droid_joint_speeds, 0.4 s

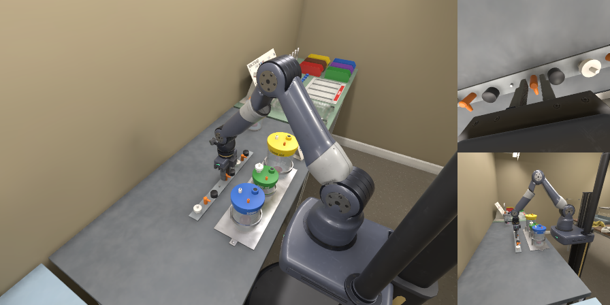R joints 12 52 89 0 40 -12, 510 -95 884, 0 0 -100, 0 -100 0, 27. Torso joints 582. Base. Camera 114 561 1636, 39 -67 -63, -86 -52 2

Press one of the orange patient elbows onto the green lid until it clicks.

[0.00, 0.02, 0.00, 0.00, -0.02, 0.00, 0.75, 0.000, 0.000, 0.000, 0.000]
